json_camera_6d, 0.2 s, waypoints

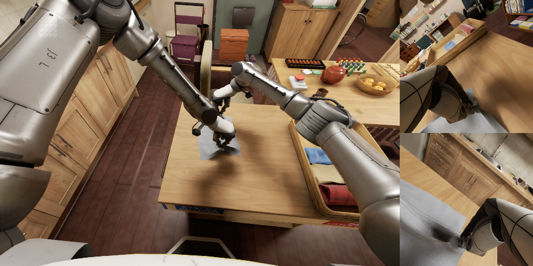R 100 -108 821, 1 63 78, -100 -4 4, 0, tips 17 41 135, 18 55 135, 7 48 68, -11 46 60. L 96 51 689, 0 63 78, -100 -5 4, 0, tips 17 -41 134, 19 -54 135, 7 -48 68, -11 -47 61. Base. Camera 638, 0 -63 -78
{"right": {"position": [0.100, -0.108, 0.821], "rotation": [-0.053, 0.776, -0.629, -0.999, -0.036, 0.040], "gripper": 0.000, "thumb": [0.017, 0.041, 0.135], "index": [0.018, 0.055, 0.135], "middle": [0.007, 0.048, 0.068], "ring": [-0.011, 0.046, 0.060]}, "left": {"position": [0.096, 0.051, 0.689], "rotation": [-0.062, 0.775, -0.629, -0.998, -0.048, 0.039], "gripper": 0.000, "thumb": [0.017, -0.041, 0.134], "index": [0.019, -0.054, 0.135], "middle": [0.007, -0.048, 0.068], "ring": [-0.011, -0.047, 0.061]}, "base": [0.000, 0.000, 0.000]}

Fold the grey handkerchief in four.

{"right": {"position": [0.094, -0.131, 0.788], "rotation": [-0.038, 0.775, -0.630, -0.999, -0.030, 0.023], "gripper": 0.000, "thumb": [0.022, 0.079, 0.115], "index": [0.026, 0.019, 0.114], "middle": [0.007, 0.047, 0.069], "ring": [-0.011, 0.045, 0.061]}, "left": {"position": [0.082, 0.030, 0.655], "rotation": [-0.062, 0.774, -0.630, -0.998, -0.045, 0.042], "gripper": 0.000, "thumb": [0.022, -0.079, 0.115], "index": [0.026, -0.018, 0.114], "middle": [0.007, -0.048, 0.068], "ring": [-0.011, -0.047, 0.061]}, "base": [0.000, 0.001, 0.000]}
